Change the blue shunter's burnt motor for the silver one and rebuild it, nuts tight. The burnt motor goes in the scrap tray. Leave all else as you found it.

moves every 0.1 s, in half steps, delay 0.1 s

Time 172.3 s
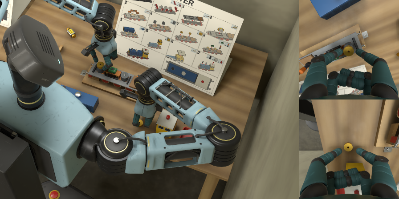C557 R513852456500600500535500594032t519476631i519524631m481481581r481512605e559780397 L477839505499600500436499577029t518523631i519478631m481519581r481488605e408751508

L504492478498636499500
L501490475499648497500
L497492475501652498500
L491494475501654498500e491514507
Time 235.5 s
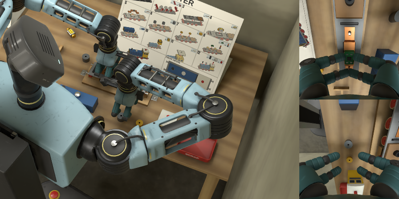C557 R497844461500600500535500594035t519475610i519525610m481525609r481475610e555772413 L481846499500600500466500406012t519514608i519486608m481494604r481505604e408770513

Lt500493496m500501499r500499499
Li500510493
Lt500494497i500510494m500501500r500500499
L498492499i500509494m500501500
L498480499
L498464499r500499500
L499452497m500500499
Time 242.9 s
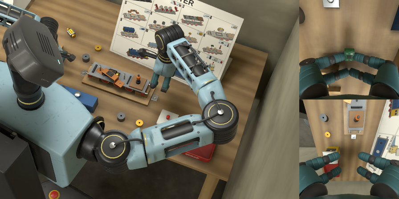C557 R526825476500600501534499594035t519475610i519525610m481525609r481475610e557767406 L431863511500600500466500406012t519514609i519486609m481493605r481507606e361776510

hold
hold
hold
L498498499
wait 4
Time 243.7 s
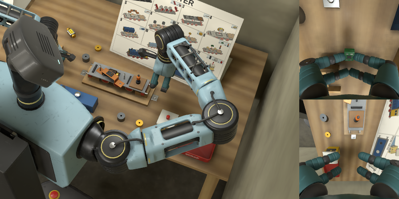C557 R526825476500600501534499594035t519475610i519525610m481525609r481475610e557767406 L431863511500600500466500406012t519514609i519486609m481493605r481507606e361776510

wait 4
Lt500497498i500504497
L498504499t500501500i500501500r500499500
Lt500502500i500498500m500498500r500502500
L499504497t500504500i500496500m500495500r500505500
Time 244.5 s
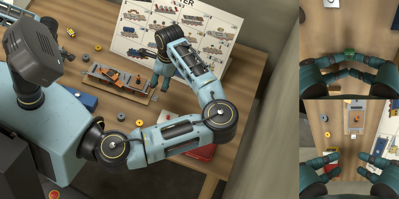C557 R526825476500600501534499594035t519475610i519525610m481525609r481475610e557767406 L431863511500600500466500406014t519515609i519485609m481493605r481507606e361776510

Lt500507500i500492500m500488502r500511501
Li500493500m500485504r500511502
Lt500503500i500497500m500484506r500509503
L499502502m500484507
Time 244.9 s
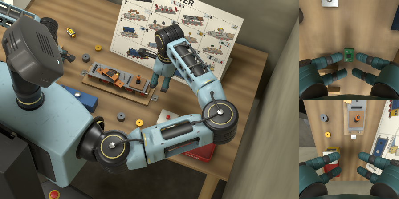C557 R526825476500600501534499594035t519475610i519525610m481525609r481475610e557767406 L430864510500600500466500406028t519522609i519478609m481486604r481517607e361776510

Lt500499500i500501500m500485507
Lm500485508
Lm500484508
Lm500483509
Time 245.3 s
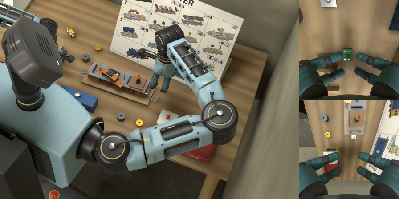C557 R526825476500600501533499594035t519475610i519525610m481525609r481475610e557767406 L430863510500600501466501406027t519521609i519478609m481483605r481520609e361776509

Lm500482509r500501500
L502504507m500482509
L502504507m500481509
Lm500480510
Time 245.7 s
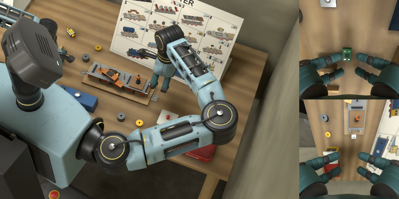C557 R526825476500600501533499594035t519475610i519525610m481525609r481475610e557767406 L430863510500600501466501406026t519521609i519479609m481482606r481521609e361776509

hold
Lm500479510
hold
Lm500479509
Lm500478509
hold
Lm500477509
hold
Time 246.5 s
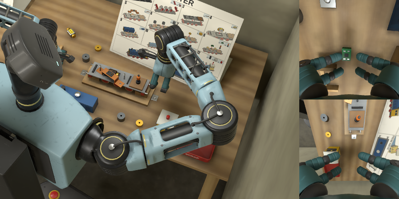C557 R526824476500600501534499594035t519475610i519525610m481525609r481475610e557767406 L430863509500600502467502406026t519521609i519479609m481481608r481521609e361776509

Lm500476509
hold
Lm500476509
hold
Lm500476509
hold
Lm500475508
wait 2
Lt500495500i500505500m500499504r500495500
Lm500503502
L503510508t500495500i500505500m500504501
Lt500495500i500505500m500503502r500495500
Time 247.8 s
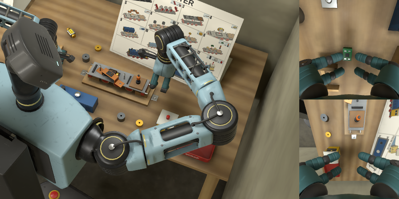C557 R526825476500600501534499594035t519475610i519525610m481525609r481475610e557767406 L430863510500600502466502406020t519518609i519482609m481484607r481518609e361776509

Lt500496500i500505500m500501503r500495500
Lt500497498i500504498m500500502r500496498
L499506497
hold
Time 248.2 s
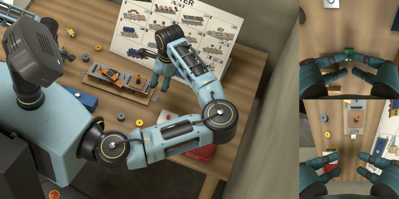C557 R526825476500600501534499594035t519475610i519525610m481525609r481475610e557767406 L431863511500600501466501406013t519514609i519485609m481490605r481513608e361776510

hold
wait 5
L497506492t500499500i500501499m500499501
L496506488t500499500i500500501m500500499
L496504483t500502500i500498500m500498500r500502500
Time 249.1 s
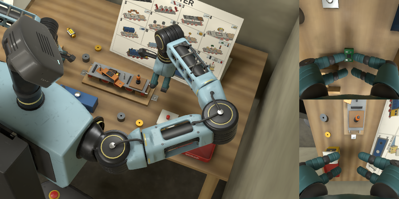C557 R526825476500600501534499594035t519475610i519525610m481525609r481475610e557767406 L431864510500600501466501406013t519514608i519484608m481490605r481512607e361776510

L496502483t500503500i500498500m500497500r500503500
L497502481
L496500483
L498500489
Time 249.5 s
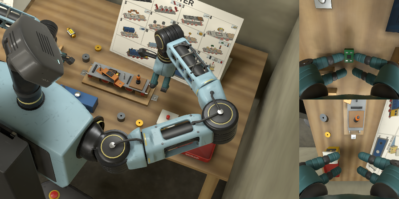C557 R526825476500600501534499594035t519475610i519525610m481525609r481475610e557767406 L430864508500600500466500406018t519517608i519483608m481487605r481515607e361777509

Lm500498501r500501500
L500500496m500497502r500502501
Lm500497503
hold
Lr500501501
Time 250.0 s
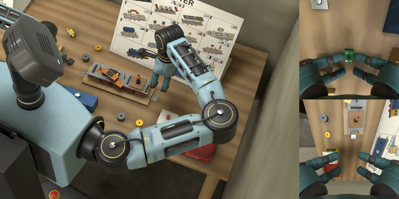C557 R526825476500600501534499594035t519475610i519525610m481525609r481475610e557767406 L430864507500600500466500406018t519517608i519483608m481484608r481517608e361777509

hold
hold
L498500499
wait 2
Lt500496501i500504501m500504501r500496501
hold
Lt500496501i500504501r500496501
Lt500496496i500508494m500507495r500493495
Lt500490491i500516486m500513488r500486487
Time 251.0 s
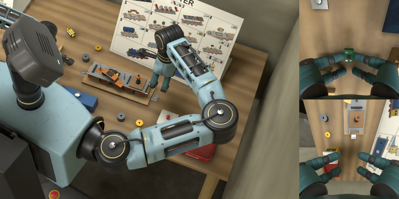C557 R526825476500600501534499594035t519475610i519525610m481525609r481475610e557767406 L430864507500600500466500406014t519514610i519484610m481488609r481513609e361777509

Lt500489490i500518484m500514487r500486486
Lt500491493i500515488m500507494r500492493
L499498497t500490495i500516490m500506498r500494498
Lt500491495i500515490m500505499r500495499
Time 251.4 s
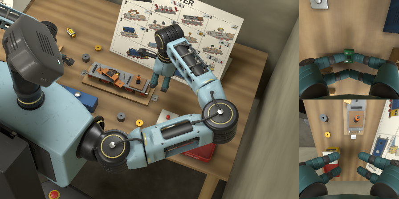C557 R526825476500600501534499594035t519475610i519525610m481525609r481475610e557767406 L430864507500600500466500406011t519513607i519485608m481495602r481506603e361777509

hold
Lt500492495i500513491m500504498r500496498
Lt500493496i500512492m500503498r500497498
Li500511494m500502499r500498499
Lt500494497i500510494m500501499r500499499
Li500509495
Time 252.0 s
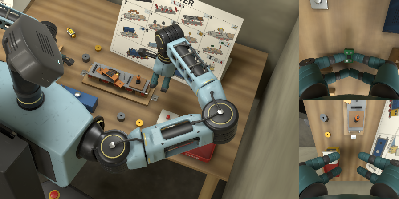C557 R526825476500600501534499594035t519475610i519525610m481525609r481475610e557767406 L430864507500600500466500406012t519514609i519485609m481494605r481507605e361777509

Lt500495497m500500499r500500499
Li500508495m500499500
Lr500500499
Lr500499500
Li500509495m500502500
Li500509494m500502499r500498499
Lt500494497
Lr500499499
Li500509495
hold
Lt500495497i500508495m500501500
hold
L498492499m500499500r500501500
L498480499
L501460498
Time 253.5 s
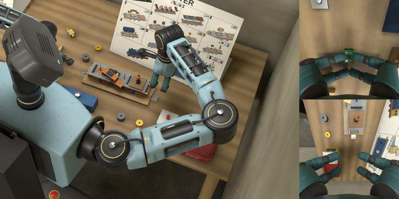C557 R526825476500600501534499594035t519475610i519525610m481525609r481475610e557767406 L430863507500600500466500406012t519514609i519485609m481493605r481508605e360776509

L503444497m500501499r500499499
L522428494500504500500i500509495m500502499r500498499
L549416491500510500500t500494496i500510494
L579412486499516502500m500502499r500498499
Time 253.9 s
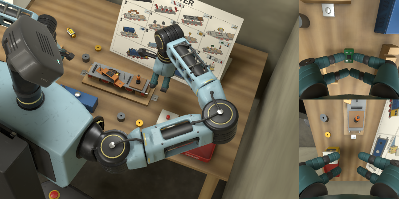C557 R526825476500600501534499594035t519475610i519525610m481525609r481475610e557767406 L432854507500600500465500406012t519514609i519485609m481493605r481507605e359774508

L603416483499520502500e597458532
L620428478500524500500e619460530
L630440476498524499500e629464522
L632452475498524499500t500495497i500509495m500501500r500499500
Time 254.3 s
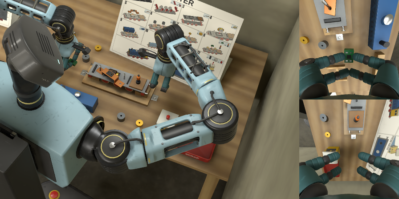C557 R526825477500600500534499594035t519475610i519525610m481525609r481475610e557767406 L448842505499600500454500411012t519514609i519485609m481494605r481507605e372768513

L632464475499524497500
L621480476501520498500
L599498479501514498500m500500499
L569514484i500508495r500500499
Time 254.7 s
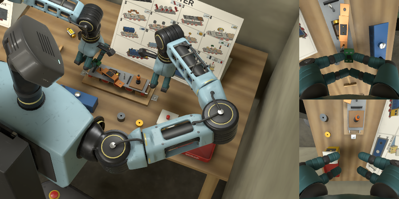C557 R526825476500600501534499594035t519475610i519525610m481525609r481475610e557767406 L471836501499600500443499418012t519514609i519485609m481493605r481507605e398765514

L538526491t500496498m500500499
L514526497
L502518501501502498500
Lt500495497i500509494m500501500r500499500
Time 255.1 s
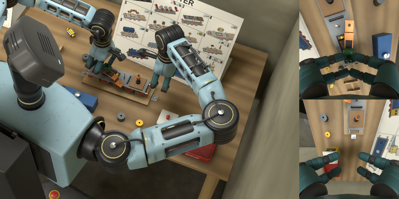C557 R526825476500600501534499594035t519475610i519525610m481525609r481475610e557767406 L476840500499600500442499419013t519514609i519485609m481493605r481508605e403767514

L498502499
L499500497501500498500
hold
hold
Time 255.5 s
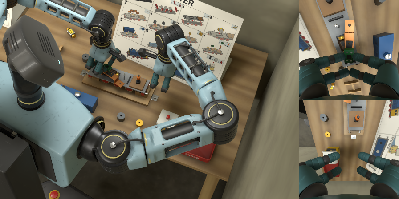C557 R526825476500600501534499594035t519475610i519525610m481525609r481475610e557767406 L476840500500600500441500419013t519514609i519485609m481493605r481507605e403767514

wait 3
L504504495
L509508493
L513512490
L511514489
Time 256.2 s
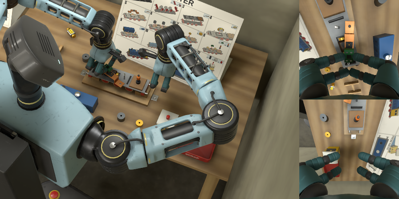C557 R526825476500600501534499594035t519475610i519525610m481525609r481475610e557767406 L477841499500600500441500419013t519514609i519485609m481493605r481507605e404768514

L507514492
L501510496
L499506497
hold
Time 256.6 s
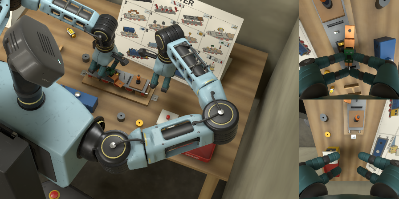C557 R526825476500600501534499594035t519475610i519525610m481525609r481475610e557767406 L478843498500600500442500419013t519514609i519485609m481493605r481507605e406769513

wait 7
L497498501
hold
hold
hold
hold
hold
hold
L497500497
L498502495
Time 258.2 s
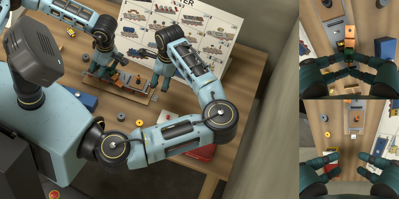C557 R526825476500600501534499594035t519475610i519525610m481525609r481475610e557767406 L478844498500600500442500419013t519514609i519485609m481493605r481507605e406769514

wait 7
L498500499
hold
hold
L498500499
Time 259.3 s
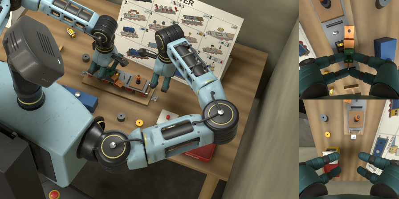C557 R526825476500600501534499594035t519475610i519525610m481525609r481475610e557767406 L478844498500600500442500419013t519514609i519485609m481493605r481507605e406769513

L498502499
hold
L498504499
L498504499
L498504499
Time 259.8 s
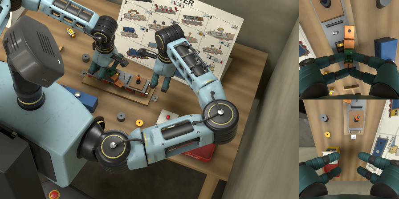C557 R526825476500600501534499594035t519475610i519525610m481525609r481475610e557767406 L478845498500600500442500419013t519514609i519485609m481493605r481507605e406770514

L498504499
L498504499
L498506499
L498506499
L498506499
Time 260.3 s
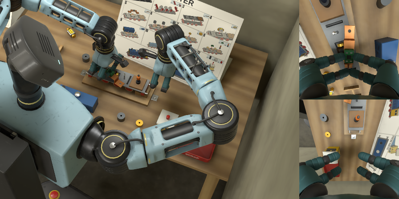C557 R526825476500600501534499594035t519475610i519525610m481525609r481475610e557767406 L478845498500600500441500419012t519514609i519485608m481493605r481507605e406770514

hold
hold
Lt500494497i500509495m500502499r500498499
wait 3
L498506499
L498508499
hold
L498510499
hold
L496512499
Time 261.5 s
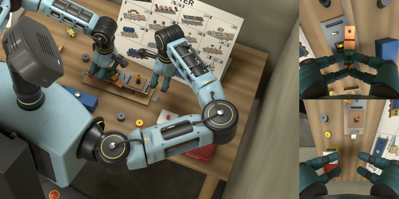C557 R526825476500600501534499594035t519475610i519525610m481525609r481475610e557767406 L479846498501600500441500419012t519514608i519486608m481494605r481507605e406770514

L496512499
hold
hold
Li500510495
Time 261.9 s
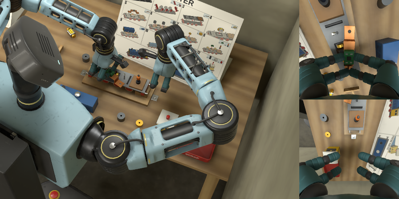C557 R526825476500600501534499594035t519475610i519525610m481525609r481475610e557767406 L479846498501600500441500419012t519514608i519486608m481494605r481507605e406771514

Lr500498498
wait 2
Lt500497499i500505498r500499500
L497504501t500500499i500499500m500500501r500500501
Lt500502500i500498500m500498500r500502500
L496502500t500504500i500496500m500496500r500504500
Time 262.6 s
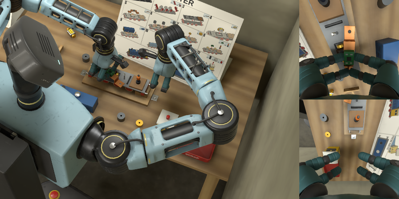C557 R526825476500600501534499594035t519475610i519525610m481525609r481475610e557767406 L479846498501600500441500419013t519514608i519485608m481494605r481507605e406771514

L496498499t500506501i500494501m500490501r500510501
L496494499t500507501i500493501m500489502r500510502
L498490499t500503501m500491503r500508503
L499486497t500500501i500500501r500505502
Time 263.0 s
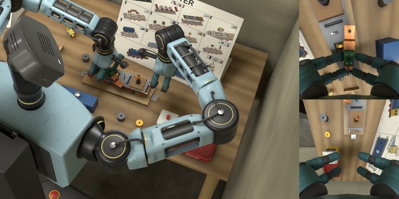C557 R526825476500600501534499594035t519475610i519525610m481525609r481475610e557767406 L478847498500600500441500419024t519520609i519480608m481486606r481515606e406771514

L501484498
L501482498t500499500m500498501r500502501
L501482498
L499482497i500501500
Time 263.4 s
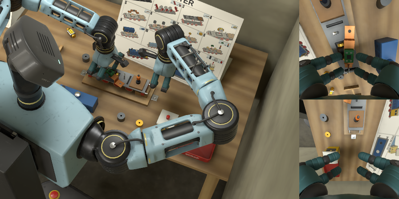C557 R526825476500600501534499594035t519475610i519525610m481525609r481475610e557767406 L479844498500600500441500419025t519520609i519479609m481481609r481519609e406769513

L498488499
hold
hold
L498498499
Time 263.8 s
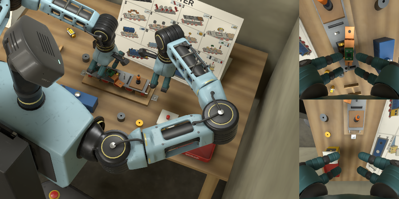C557 R526825476500600501534499594035t519475610i519525610m481525609r481475610e557767406 L479842498500600500441500419024t519520609i519480609m481480609r481520609e406769513

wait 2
Lt500495500i500505500m500505500r500495500
hold
Lt500495500i500505500m500505500r500495500
Lt500495500i500505500m500505500r500495500
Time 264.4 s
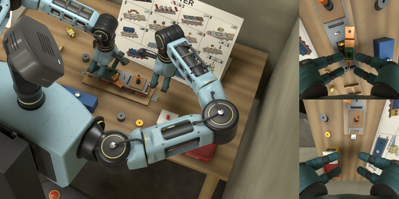C557 R526825476500600501534499594035t519475610i519525610m481525609r481475610e557767406 L479842498500600500441500419016t519516609i519484609m481484609r481516609e406769513

Lt500495500i500505500m500505500r500495500
Lt500495500i500505500m500505500r500495500
Lt500498499i500503499m500503499r500497499
L498502499t500494496i500509494m500509494r500491494
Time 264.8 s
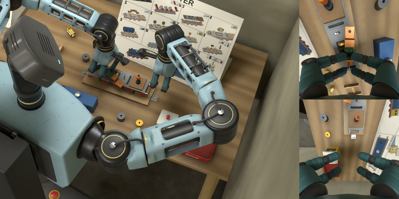C557 R526825476500600501534499594035t519475610i519525610m481525609r481475610e557767406 L479842498500600500441500419006t519511609i519488609m481488609r481511609e406769513

L498508499t500499500i500501500m500501500r500499500
L498514499
L498516499t500502502r500503503
L498518499
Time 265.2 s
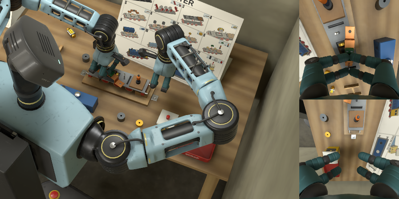C557 R526825476500600501534499594035t519475610i519525610m481525609r481475610e557767406 L479843498500600500441500419000t519508607i519492607m481491608r481508608e406769513

L498518499t500502502i500498502
Lt500503503i500498503
L498514499t500503504i500498504
Li500497505
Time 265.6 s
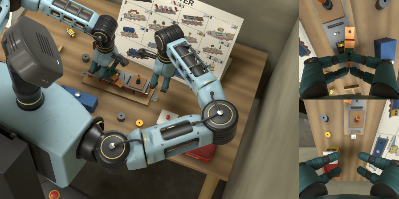C557 R526825476500600501534499594035t519475610i519525610m481525609r481475610e557767406 L479844498501600500441501419000t519508606i519492606m481491609r481509609e406770513

Lt500504505
Lt500504506i500496506
L496514499
L496516499t500505506i500495506
Lt500505506i500495506
L498516499t500506507i500495507
L498514499i500494507
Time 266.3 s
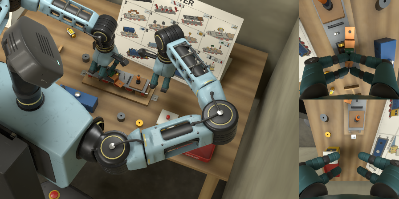C557 R526825476500600501534499594035t519475610i519525610m481525609r481475610e557767406 L479843498501600500441501419000t519508607i519492607m481491609r481510609e406770514

hold
Lt500507507i500493507
Li500492507
hold
Lt500508507i500491507
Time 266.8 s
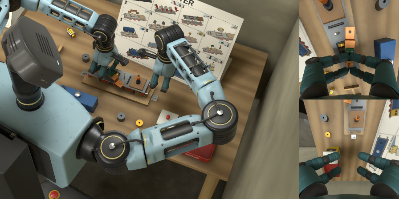C557 R526825476500600501534499594035t519475610i519525610m481525609r481475610e557767406 L479843498501600500441500419000t518508608i519493608m481491609r481510609e406770514

hold
Lt500508508i500490508
hold
Lt500509508i500489508
hold
Li500489507
L500502500500500500500t500516507i500482507m500495501r500505500
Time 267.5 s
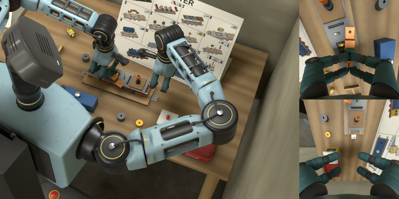C557 R526825476500600501534499594035t519475610i519525610m481525609r481475610e557767406 L479843498501600500441501419000t519508609i519492609m481491609r481510609e406770514

L498508499t500525505i500473505m500488501r500512500
L496516499501500503500t500526503i500475503
Lt500519501i500496497m500492500
L494512498501500503500t500507499i500507495
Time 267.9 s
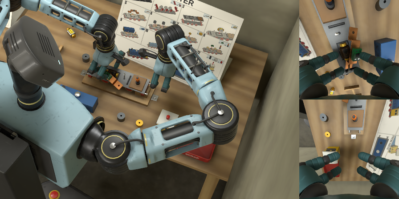C557 R527825476500600501534499594035t519475610i519525610m481525609r481475610e557767406 L479845498501600499441500419042t519529613i519471613m481480610r481520609e406770514

Lt500497497
L497500497t500494497
Lt500494497
hold
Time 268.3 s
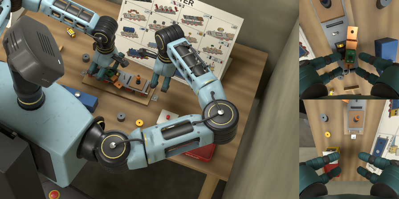C557 R526825476500600501534499594035t519475610i519525610m481525609r481475610e557767406 L479845498500600500441500419031t519524610i519477609m481479609r481521609e406770514

Li500501500
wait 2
L498498499
hold
L498496499
hold
